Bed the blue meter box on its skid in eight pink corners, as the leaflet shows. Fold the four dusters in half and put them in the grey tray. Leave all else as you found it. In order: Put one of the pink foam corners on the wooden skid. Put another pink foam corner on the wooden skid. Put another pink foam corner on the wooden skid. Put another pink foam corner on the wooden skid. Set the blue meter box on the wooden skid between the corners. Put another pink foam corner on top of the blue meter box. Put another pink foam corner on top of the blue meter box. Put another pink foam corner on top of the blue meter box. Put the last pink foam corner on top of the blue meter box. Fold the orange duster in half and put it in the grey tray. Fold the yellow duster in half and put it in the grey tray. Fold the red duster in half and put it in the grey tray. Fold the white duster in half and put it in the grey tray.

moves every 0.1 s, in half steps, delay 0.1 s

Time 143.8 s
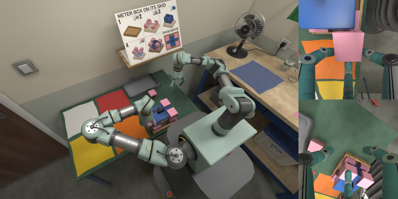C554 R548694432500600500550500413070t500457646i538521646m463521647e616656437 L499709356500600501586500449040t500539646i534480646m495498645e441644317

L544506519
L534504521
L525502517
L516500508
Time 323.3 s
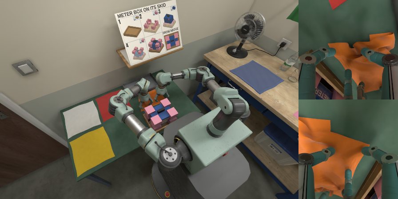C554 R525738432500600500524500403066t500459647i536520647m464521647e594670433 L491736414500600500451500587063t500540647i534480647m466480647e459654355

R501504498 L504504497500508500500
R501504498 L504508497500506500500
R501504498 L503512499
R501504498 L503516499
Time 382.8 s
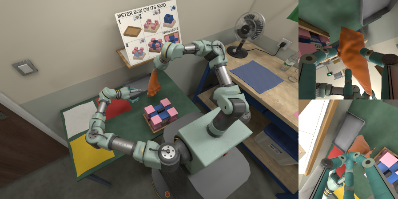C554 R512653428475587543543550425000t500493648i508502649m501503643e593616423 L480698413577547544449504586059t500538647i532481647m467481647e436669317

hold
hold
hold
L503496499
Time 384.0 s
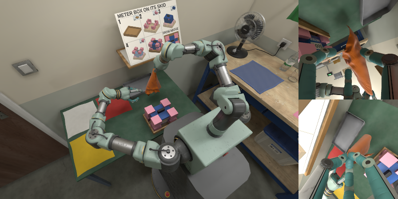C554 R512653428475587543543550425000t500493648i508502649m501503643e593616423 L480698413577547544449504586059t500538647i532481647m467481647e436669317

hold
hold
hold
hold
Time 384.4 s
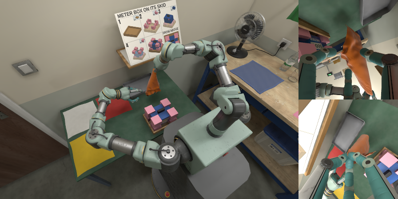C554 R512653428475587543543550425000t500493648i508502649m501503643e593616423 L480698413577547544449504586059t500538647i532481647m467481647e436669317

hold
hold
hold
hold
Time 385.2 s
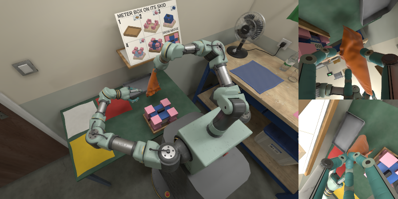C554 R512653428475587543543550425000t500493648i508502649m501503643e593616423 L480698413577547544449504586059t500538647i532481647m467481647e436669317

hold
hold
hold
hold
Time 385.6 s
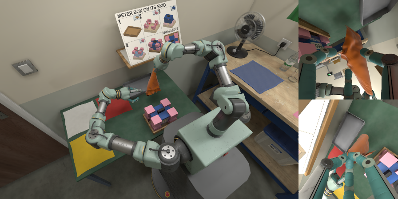C554 R512653428475587543543550425000t500493648i508502649m501503643e593616423 L480698413577547544449504586059t500538647i532481647m467481647e436669317

hold
hold
hold
hold
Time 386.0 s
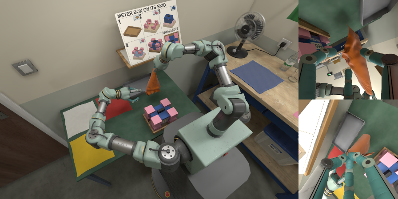C554 R512653428475587543543550425000t500493648i508502649m501503643e593616423 L480698413577547544449504586059t500538647i532481647m467481647e436669317

hold
hold
hold
hold
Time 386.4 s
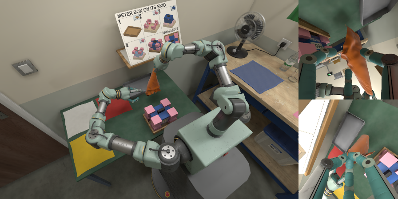C554 R512653428475587543543550425000t500493648i508502649m501503643e593616423 L480698413577547544449504586059t500538647i532481647m467481647e436669317

hold
hold
hold
hold
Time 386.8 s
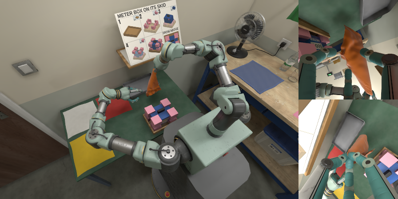C554 R512653428475587543543550425000t500493648i508502649m501503643e593616423 L480698413577547544449504586059t500538647i532481647m467481647e436669317

hold
hold
hold
R503498499499502502500
R503498499499506502500
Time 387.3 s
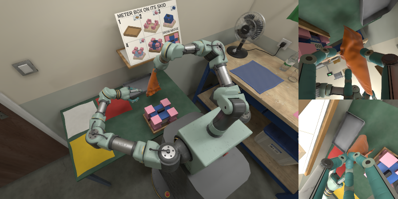C554 R512653428475587543543550425000t500493648i508502649m501503643e593616423 L480698413577547544449504586059t500538647i532481647m467481647e436669317

R504496500496510503500
R505496498496514505500
R505496498492520507500
R504496497491524509500
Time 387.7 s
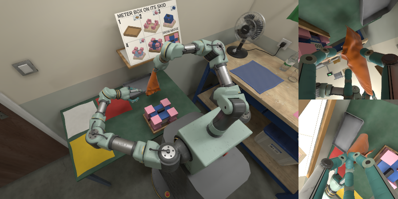C554 R512653428476587543535549420000t500493648i508502649m501503643e593615422 L480698413577547544449504586059t500538647i532481647m467481647e436669317

R503494499491526509500
R504494497491526509500
R505494498491528509500
R505494498491528509500
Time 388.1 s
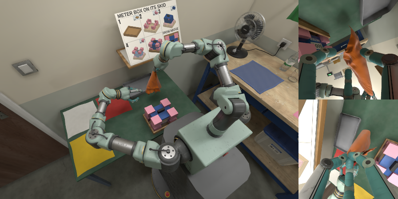C554 R512653428479588542519546413000t500493648i508502649m502503643e592612421 L480698413577547544449504586059t500538647i532481647m467481647e436669317

R504494500491526509500
R503496499491526509500
R503496499490526511500
R504496497490526511500
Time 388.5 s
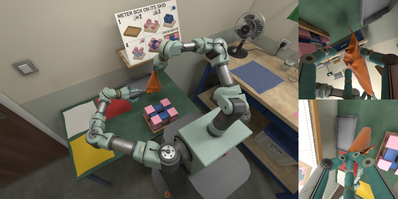C554 R512652428480590540501541409000t500493648i509502649m502503643e592610419 L480698413576547544449504586059t500538647i532481647m467481647e436669317

R505494498491526509500m523483477
R505494498491526509500
R504494500491528509500
R504496500491528509500
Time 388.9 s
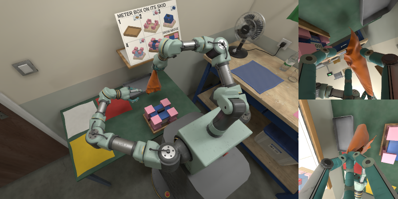C554 R513652428482591538484535408000t500494648i509501649m503503642e592608418 L480698413577547544449504586059t500538647i532481647m467481647e436669317

R504496497491526509500
R504496497491526509500
R504496497490526511500
R504494500490526511500
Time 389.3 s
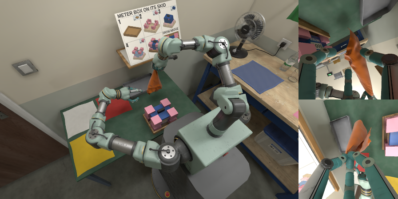C554 R513652428483592536467529410000t500494648i510501649m503503642e592606417 L480698413577547544449504586059t500538647i532481647m467481647e436669317

R504494500491526509500
R504494500489526508500
R504496497489526508500m520482479
R504496497491526509500
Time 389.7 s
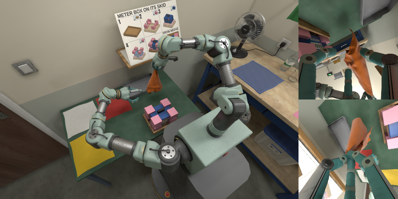C554 R513651428483593532451521415000t500496647i511499649m506505641e593605416 L480698413577547544449504586059t500538647i532481647m467481647e436669317

R505496498491528509500
R505496498491528509500
R505494498491528509500
R503494499494526508500
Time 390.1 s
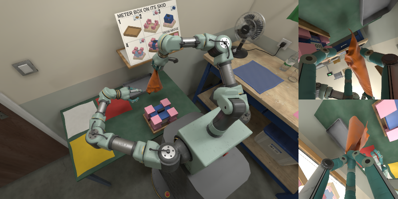C554 R513651428484594530436513424000t500496647i511499649m506505641e593603414 L480698413577547544449504586059t500538647i532481647m467481647e436669317

R503494499494526508500
R504496497492528507500
R505496498493528505500
R505496498493528505500
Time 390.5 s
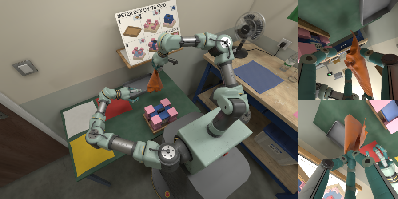C554 R513651428485595529423507436000t500496647i511499649m507505641e593601413 L480698413577547544449504586059t500538647i532481647m467481647e436669317

R504494497493528505500
R504494497493528505500
R503496499495528506500
R503496499495528506500
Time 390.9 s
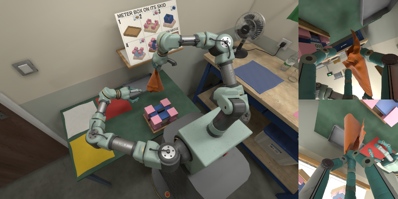C554 R513650427487595527413502450000t500496647i511499649m507505641e592599411 L480698413577547544449504586059t500538647i532481647m467481647e436669317

R504496500495528506500
R505494498493528505500
R505494498493528505500
R504494497493528505500
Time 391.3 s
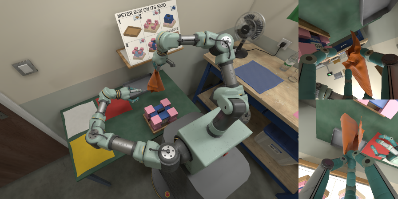C554 R514650427488596526406497466000t500496647i511498649m507505640e591598409 L480698413576547544449504586059t500538647i532481647m467481647e436669317

R504494497495528506500
R504496497495528506500
R504496497493528505500
R504496497493528505500
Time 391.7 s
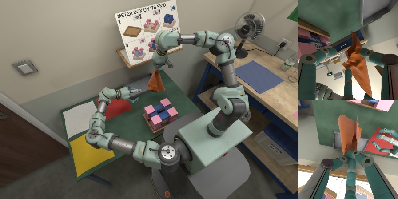C554 R513649427489596524402493484000t500496647i512498649m507505640e591596408 L480698413577547544449504586059t500538647i532481647m467481647e436669317

R504496500493528505500
R505494498495528506500
R504494500495528506500m517481481
R504494497495528506500
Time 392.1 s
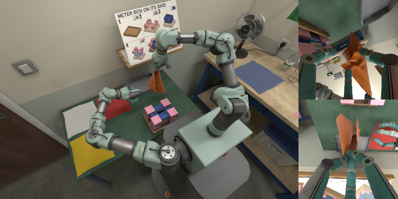C554 R514649427490597522401489502000t500497647i512498649m508505640e590595406 L480698413577547544449504586059t500538647i532481647m467481647e436669317

R504496497492528507500
R504496497493528505500e494508504
R505496498493528505500t500526481
R504496500495526506500e494512508
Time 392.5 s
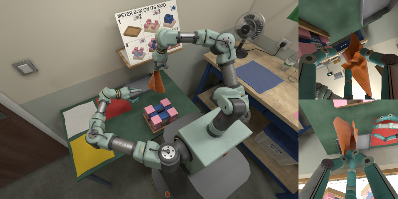C554 R514648427490598520403486520002t500497646i512496649m510506640e590595406 L480698413577547544449504586059t500538647i532481647m467481647e436669317

R504496500496522505500
R504496497496516503500t500521484i462491470
R504496497496510503500t500515488i473499480m506480487
R504498497499508502500t500514489i472499480m506480488e496510509
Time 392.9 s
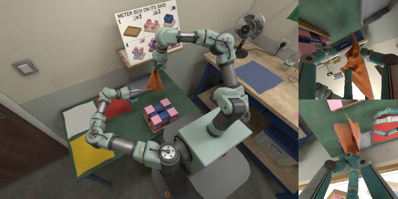C554 R514648427490598518406485531013t500510640i501486641m518507635e590595406 L480698413577547544449504586059t500538647i532481647m467481647e436669317

R504498500499504502500t500513490i470498477m507479487
hold
Ri469497476
hold
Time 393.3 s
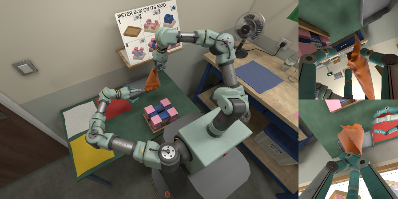C554 R514648427490598518407484533014t500511640i501486642m519507635e590596407 L480698413576547544449504586059t500538647i532481647m467481647e436669317

hold
hold
hold
R505498498i468497475
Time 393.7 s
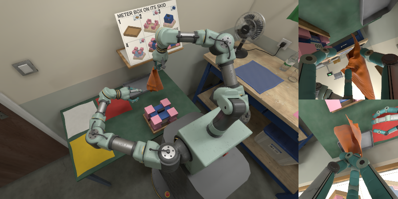C554 R514648427490598518407484533015t500512639i502486643m520507635e590596407 L480698413577547544449504586059t500538647i532481647m467481647e436669317

Rm505478488
hold
hold
hold
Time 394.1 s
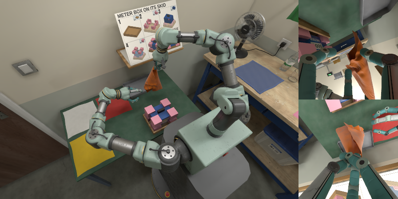C554 R514648427490598518407484533016t500512639i502486643m520507635e590596407 L480698413577547544449504586059t500538647i532481647m467481647e436669317

hold
hold
hold
hold
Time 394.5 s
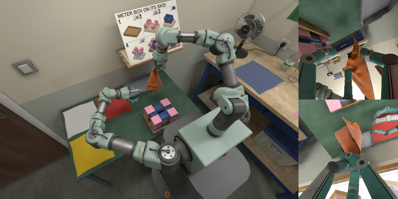C554 R514648427490598518407484533015t500511640i501486642m520507635e590596407 L480698413577547544449504586059t500538647i532481647m467481647e436669317

Rt500512490
hold
Rm505479488
hold
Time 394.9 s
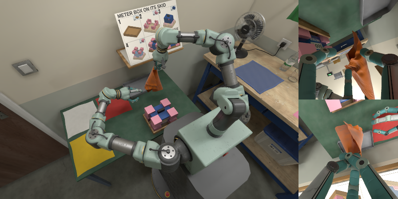C554 R514648427490598518407484533015t500511640i501486642m521507635e590596407 L480698413577547544449504586059t500538647i532481647m467481647e436669317

hold
hold
hold
hold
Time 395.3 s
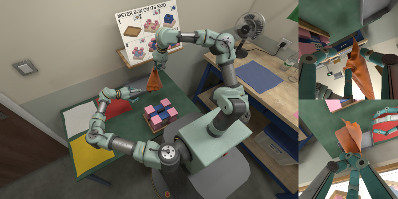C554 R514648427490598518407484533015t500511640i501486642m521507635e590596407 L480698413577547544449504586059t500538647i532481647m467481647e436669317

hold
hold
hold
hold
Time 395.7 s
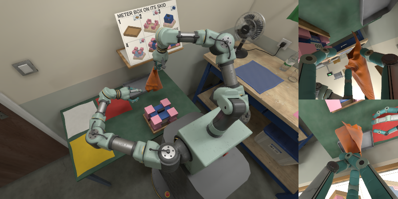C554 R514648427490598518407484533015t500511640i501486642m521507635e590596407 L480698413577547544449504586059t500538647i532481647m467481647e436669317

hold
hold
hold
hold
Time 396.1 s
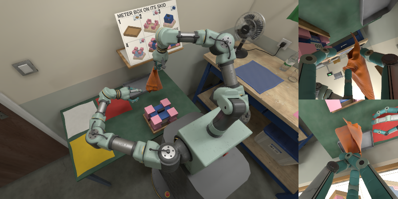C554 R514648427490598518407484533015t500511640i501486642m521507635e590596407 L480698413577547544449504586059t500538647i532481647m467481647e436669317

hold
hold
hold
hold
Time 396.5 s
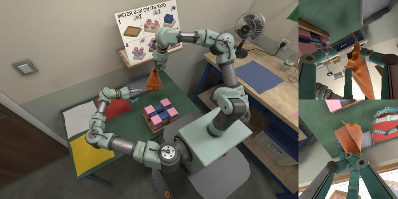C554 R514648427490598518407484533015t500511640i501486642m521507635e590596407 L480698413577547544449504586059t500538647i532481647m467481647e436669317

hold
hold
hold
hold
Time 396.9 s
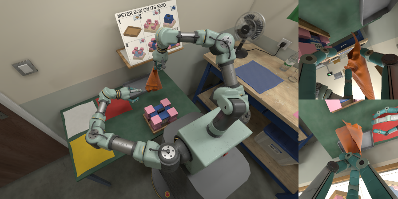C554 R514648427490598518407484533015t500511640i501486642m521507635e590596407 L480698413577547544449504586059t500538647i532481647m467481647e436669317

hold
hold
hold
hold
